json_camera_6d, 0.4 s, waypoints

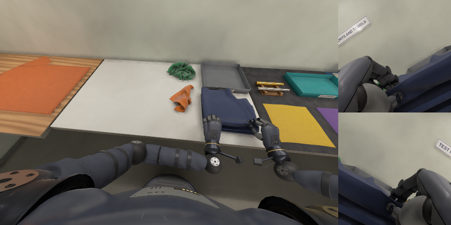R 419 64 577, -7 -29 96, 6 -96 -28, 0, tips 18 46 121, 22 62 126, 4 60 125, -13 54 120, -27 55 109. L 229 49 587, 20 -27 94, -6 96 28, 3, tips 17 -44 121, 22 -63 126, 4 -62 126, -12 -59 121, -28 -58 109. Base. Head 6 54. Camera 563, 0 -58 -81
{"right": {"position": [0.419, 0.064, 0.577], "rotation": [-0.996, -0.043, -0.081, 0.065, -0.957, -0.284], "gripper": 0.000, "thumb": [0.018, 0.046, 0.121], "index": [0.022, 0.062, 0.126], "middle": [0.004, 0.060, 0.125], "ring": [-0.013, 0.054, 0.120], "little": [-0.027, 0.055, 0.109]}, "left": {"position": [0.229, 0.049, 0.587], "rotation": [0.977, 0.112, -0.179, -0.058, 0.958, 0.282], "gripper": 0.003, "thumb": [0.017, -0.044, 0.121], "index": [0.022, -0.063, 0.126], "middle": [0.004, -0.062, 0.126], "ring": [-0.012, -0.059, 0.121], "little": [-0.028, -0.058, 0.109]}, "base": [0.000, 0.000, 0.000], "head": [0.099, 0.948]}

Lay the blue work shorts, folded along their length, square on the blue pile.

{"right": {"position": [0.420, 0.075, 0.570], "rotation": [-0.996, -0.042, -0.082, 0.063, -0.961, -0.269], "gripper": 0.000, "thumb": [0.019, 0.069, 0.108], "index": [0.020, 0.040, 0.117], "middle": [0.005, 0.049, 0.121], "ring": [-0.012, 0.052, 0.120], "little": [-0.027, 0.055, 0.109]}, "left": {"position": [0.230, 0.060, 0.581], "rotation": [0.977, 0.111, -0.181, -0.059, 0.960, 0.273], "gripper": 0.000, "thumb": [0.019, -0.070, 0.107], "index": [0.020, -0.042, 0.117], "middle": [0.005, -0.052, 0.121], "ring": [-0.012, -0.057, 0.120], "little": [-0.027, -0.058, 0.109]}, "base": [0.000, 0.000, 0.000], "head": [0.098, 0.948]}
